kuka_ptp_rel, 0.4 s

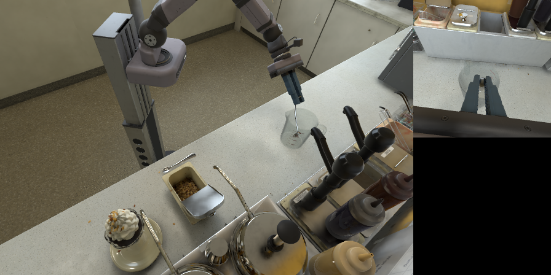R joints -6 38 95 -77 41 -65, 655 -109 206, 52 -59 -62, -75 -66 -1, 12. Torso joints 910. Camera 402 -811 806, -9 60 -79, 98 17 3

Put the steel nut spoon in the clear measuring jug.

PTP_REL {A1 0.06, A2 2.64, A3 0.14, A4 -3.22, A5 -0.55, A6 4.20}
GRIP(0.0)
